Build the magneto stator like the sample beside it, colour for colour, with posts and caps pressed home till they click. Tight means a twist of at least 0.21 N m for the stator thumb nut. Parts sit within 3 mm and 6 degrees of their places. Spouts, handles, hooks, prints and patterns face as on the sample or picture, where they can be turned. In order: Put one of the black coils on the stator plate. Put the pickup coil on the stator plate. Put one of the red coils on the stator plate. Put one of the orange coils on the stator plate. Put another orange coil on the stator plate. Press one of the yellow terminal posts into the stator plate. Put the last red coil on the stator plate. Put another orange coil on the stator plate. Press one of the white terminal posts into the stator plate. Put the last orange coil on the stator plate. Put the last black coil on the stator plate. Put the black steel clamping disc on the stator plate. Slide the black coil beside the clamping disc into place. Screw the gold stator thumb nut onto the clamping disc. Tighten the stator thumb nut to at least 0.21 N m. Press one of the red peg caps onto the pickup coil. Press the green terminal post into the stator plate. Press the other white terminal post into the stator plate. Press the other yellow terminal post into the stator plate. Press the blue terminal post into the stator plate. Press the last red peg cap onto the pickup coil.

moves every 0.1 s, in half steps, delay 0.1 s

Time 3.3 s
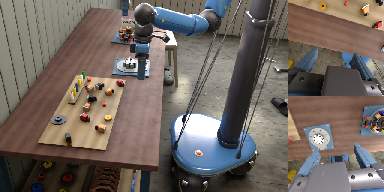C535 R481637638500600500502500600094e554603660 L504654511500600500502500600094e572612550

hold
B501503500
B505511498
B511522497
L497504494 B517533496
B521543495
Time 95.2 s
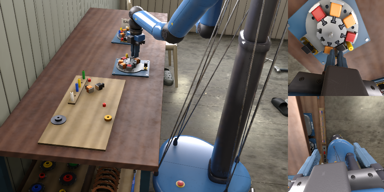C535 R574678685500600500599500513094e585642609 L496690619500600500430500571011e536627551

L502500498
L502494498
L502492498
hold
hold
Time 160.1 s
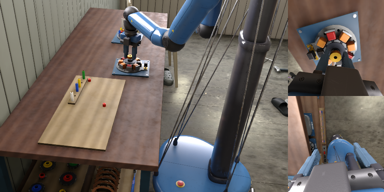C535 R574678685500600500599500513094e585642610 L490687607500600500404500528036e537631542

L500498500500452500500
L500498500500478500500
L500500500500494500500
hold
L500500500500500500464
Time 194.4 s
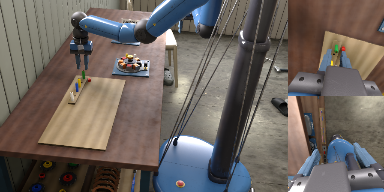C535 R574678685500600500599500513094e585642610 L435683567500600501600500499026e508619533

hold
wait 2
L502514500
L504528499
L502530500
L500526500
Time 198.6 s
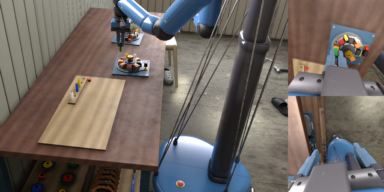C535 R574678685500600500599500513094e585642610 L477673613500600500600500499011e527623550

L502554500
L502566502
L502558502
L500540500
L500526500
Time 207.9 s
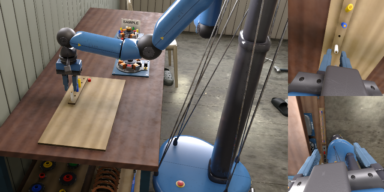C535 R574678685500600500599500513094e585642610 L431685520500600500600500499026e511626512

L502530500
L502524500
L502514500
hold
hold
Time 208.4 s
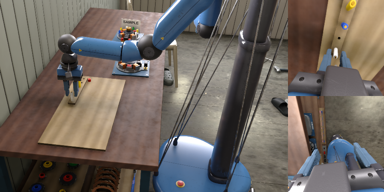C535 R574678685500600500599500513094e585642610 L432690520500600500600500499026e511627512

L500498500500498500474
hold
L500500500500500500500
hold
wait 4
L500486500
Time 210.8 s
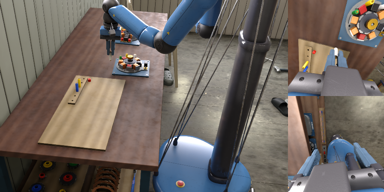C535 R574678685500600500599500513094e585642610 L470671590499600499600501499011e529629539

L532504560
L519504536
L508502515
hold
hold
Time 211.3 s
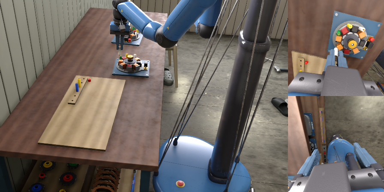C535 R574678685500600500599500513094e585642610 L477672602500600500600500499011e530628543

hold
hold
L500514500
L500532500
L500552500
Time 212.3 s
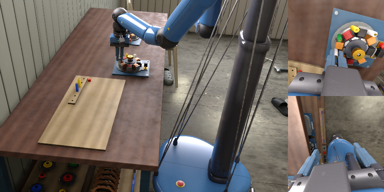C535 R574678685500600500599500513094e585642610 L477689602500600500600500499011e530629542

L500508500
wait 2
L500506500
L500510500
L500516500
L500520500
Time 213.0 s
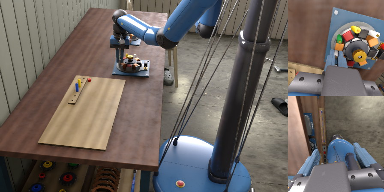C535 R574678685500600500599500513094e585642610 L477690602499600500600501499011e530628543

hold
hold
hold
L502518500
hold
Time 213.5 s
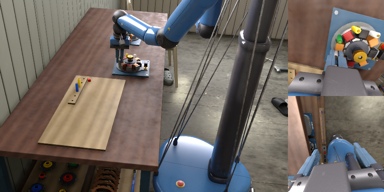C535 R574678685500600500599500513094e585642609 L477690602499600500600501499011e530628543

L502512500
L502506500
L502500500
L502494500
hold
hold
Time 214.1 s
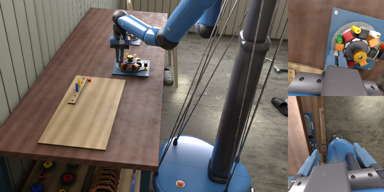C535 R574678685500600500599500513094e585643610 L477690602500600500600500499011e531629542

hold
L500496500500500500510
L500498500
hold
L502498500
L502488500
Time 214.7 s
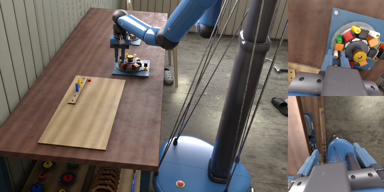C535 R574678685500600500599500513094e585642610 L477690602499600500600501499021e531629542

L500474498500500500505
L493458493
L485448480
L463460452
L444480425
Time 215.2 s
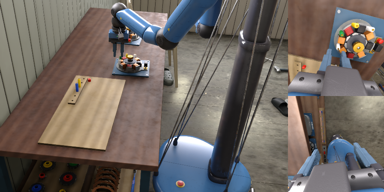C535 R574678685500600500599500513094e585642610 L473679597499600500600501499026e529629540

L429492408
L423498403
L422502401
L422506401
L422510401
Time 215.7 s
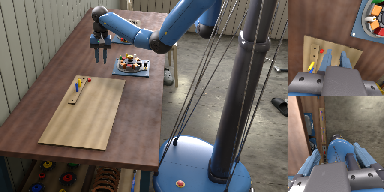C535 R574678685500600500599500513094e585642610 L452679570500600501600500499026e521629530

L425514405
L432514416
L444514429
L462510453
L478506473
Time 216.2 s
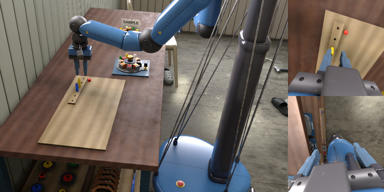C535 R574678685500600500599500513094e585642610 L435683550500600501600500499026e511625524

L490502487
hold
hold
L502514502
L502528502
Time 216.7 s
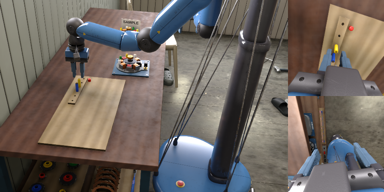C535 R574678685500600500599500513094e585642610 L434685548499600500600501499026e511624523

L500530500
L500524500
L500514500
hold
hold
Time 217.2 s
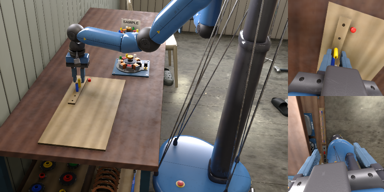C535 R574678685500600500599500513094e585642610 L434690548499600500600501499026e510624523

L502498500500500500474
hold
L500500500
hold
hold
hold
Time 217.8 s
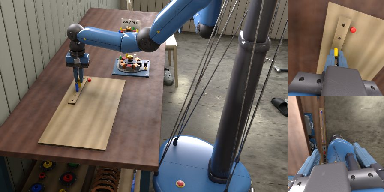C535 R574678685500600500599500513094e585642610 L434690548499600500600501499011e510624523

hold
hold
L500484500
L504468503
L521456519
L544450541
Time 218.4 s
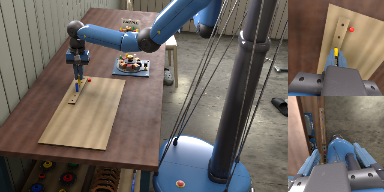C535 R574678685500600500599500513094e585642610 L436684550499600500600501499011e512625524

L569452564
L589460581
L599468590
L603472593
L601478594
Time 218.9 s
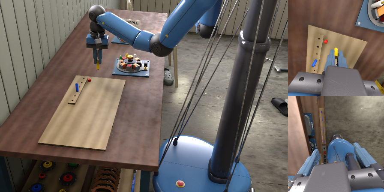C535 R574678685500600500599500513094e585642610 L460673571499600500600501499011e526632529

L599484592
L594494585
L580500574
L557504553
L534504532
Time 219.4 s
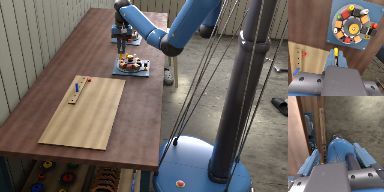C535 R574678685500600500599500513094e585642610 L482672592499600500600501499011e536633535

L516504514
hold
hold
hold
L500514500
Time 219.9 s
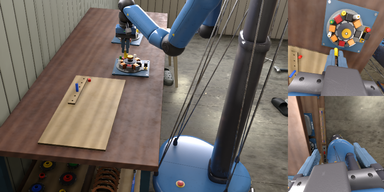C535 R574678685500600500599500513094e585642610 L484672594499600500600501499011e536633536

L500532500
L500552500
L500566500
L500558500
L500540500
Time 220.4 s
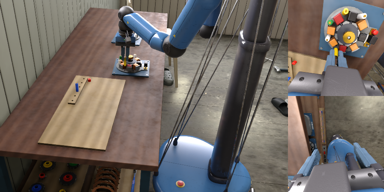C535 R574678685500600500599500513094e585642610 L484686594500600500600500499011e538634534

L500526500
L500516500
L500508500
hold
hold
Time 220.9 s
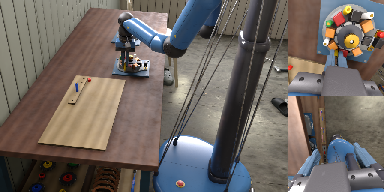C535 R574678685500600500599500513094e585642610 L484690594499600500600501499011e538635534

L500506500
L500510500
L500516500
L500520500
hold
L500520498
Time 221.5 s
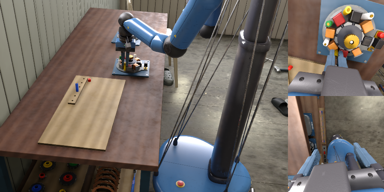C535 R575678685500600500599500513094e585642609 L484690594499600500600501499011e538634535

hold
hold
L500512500
L500506500
L500500500
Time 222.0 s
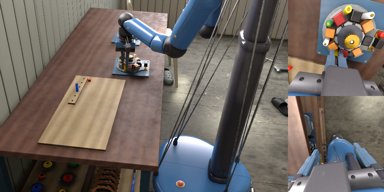C535 R574678685500600500599500513094e585642610 L484690594499600501600501499011e538635534

L500494500
hold
hold
hold
L500496500500502500510
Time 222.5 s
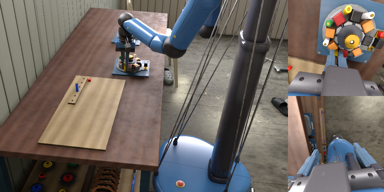C535 R574678685500600500599500513094e585642610 L484690594500600500600500499011e538635534

L500498500
hold
L500498500
L502488500
L500472498500500500505
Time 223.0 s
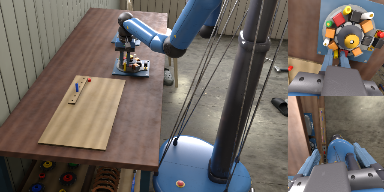C535 R574678685500600500599500513094e585642610 L484689594500600500600500499021e538634534

L491454489
L479446477
L455460449
L431482422
L417494406
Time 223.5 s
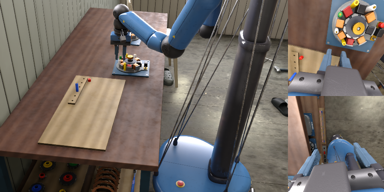C535 R574678685500600500599500513094e585642610 L474679583500600501600500499026e534634531

L411498403
L410502401
L410506401
L410510401
L413514405
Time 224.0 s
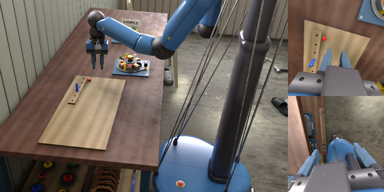C535 R574678685500600500599500513094e585642610 L450680556500600501600500498026e522631524

L420516414
L432516426
L453510450
L472506469
L488502487
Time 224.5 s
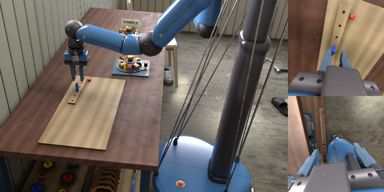C535 R574678685500600500599500513094e585642610 L434683539500600501600500499026e512626519

hold
L500500500498500500500
L500500500
hold
L500502500
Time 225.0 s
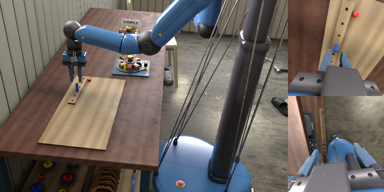C535 R574678685500600500599500513094e585642610 L433683538500600500600500499026e511626519

L500514502
L500526502
L500528500
L500524500
L500514500
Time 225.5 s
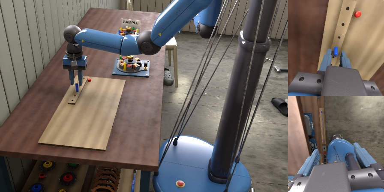C535 R574678685500600500599500513094e585642610 L433689539500600500600500499026e511625519

hold
hold
L502500500500500500474
hold
hold
hold
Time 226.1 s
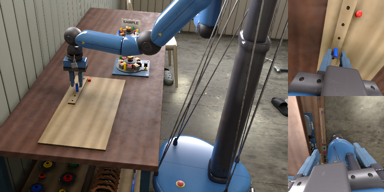C535 R574678685500600500599500513094e585642610 L434690539500600500600500499020e511625519

hold
hold
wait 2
L500484500
L504468503
L523458521
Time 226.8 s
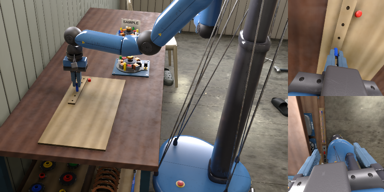C535 R574678685500600500599500513094e585642610 L433688539500600500600500499011e512626519

L548456542
L573460565
L592464583
L601470590
L603474589
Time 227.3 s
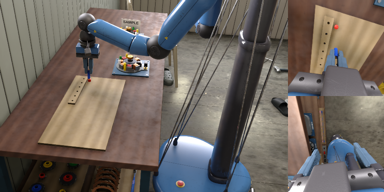C535 R574678685500600500599500513094e585642610 L451677555499600500600501498011e526633524

L603480589
L601482592
L601486592
L601488590
L594496583
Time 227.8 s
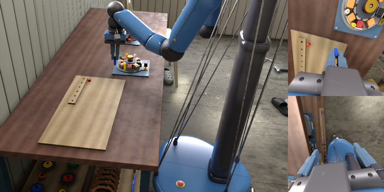C535 R574678685500600500599500513094e585642610 L479672579499600500600501498011e538636529

L580502570
L555504551
L532504532
L514502514
L504502503
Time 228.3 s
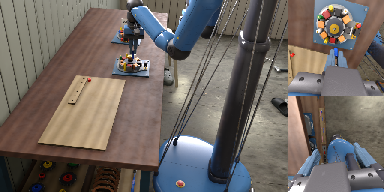C535 R574678685500600500599500513094e585642610 L494672593500600500600500499011e542636533

hold
hold
L500514500
L500532500
L500552500
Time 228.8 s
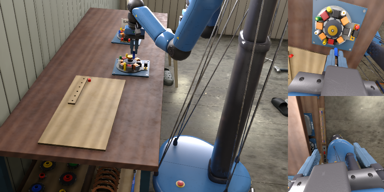C535 R574678685500600500599500513094e585642610 L495675593500600500600500499011e543636532

L500566500
L502558498
L502542498
L500526500
L500516500
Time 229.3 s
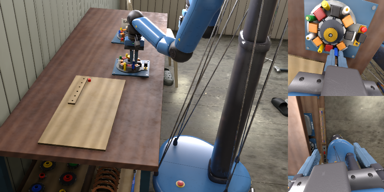C535 R574678685500600500599500513094e585642610 L495689593500600500600500499011e544637530

L500506500
hold
hold
L500506500
L500510500
L500516500
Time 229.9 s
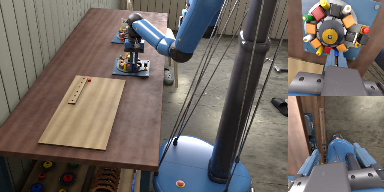C535 R574678685500600500599500513094e585642610 L495690593500600500600500499011e544637530

L500520500
hold
hold
L502512500
L502506500
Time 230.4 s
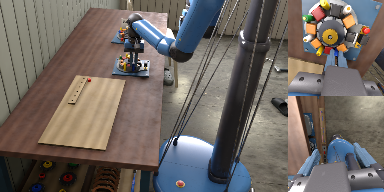C535 R574678685500600500599500513094e585642609 L495690593499600500600501499011e544637530

L502500500
L502494500
hold
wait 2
L500496500500500500510
L500498500
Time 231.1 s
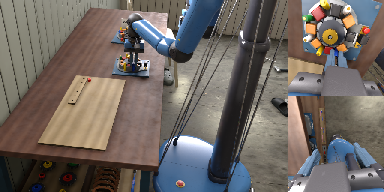C535 R574678685500600500599500513094e585642610 L495690593500600500600500499011e544637530

hold
hold
L502486500
L500472498500498500507
L493458495500494500500
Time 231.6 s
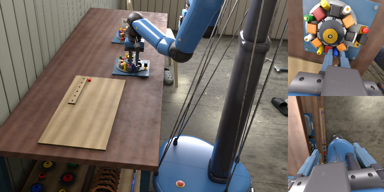C535 R574678685500600500599500513094e585642610 L495687593500600500600500499028e544637530

L481450490500486500500
L456466475500462500500
L432488460500438500500
L417502452500424500500
L411508449500420500500
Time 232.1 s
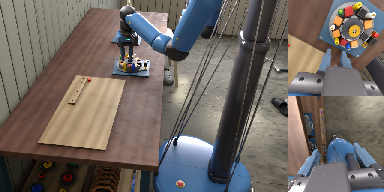C535 R574678685500600500599500513094e585642610 L481680586500600500591500541028e538636531

L408514447500418500500
L409518449500418500500
L409522449500418500500
L411524449500420502500
L421526454500428502500
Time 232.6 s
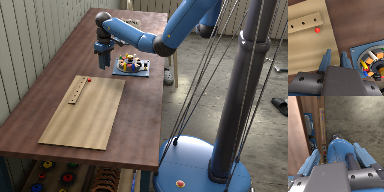C535 R574678685500600500599500513094e585642610 L456686571500600500536500593028e524631530

L435524462500440500500
L452516474500458500500
L472510484498476502500
L489504493498488502500
L498500498
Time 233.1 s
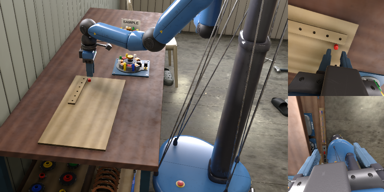C535 R574678685500600500599500513094e585642610 L444690565500600499501501600028e516626530

hold
hold
L500508500500502500495
L500520500
L500532500
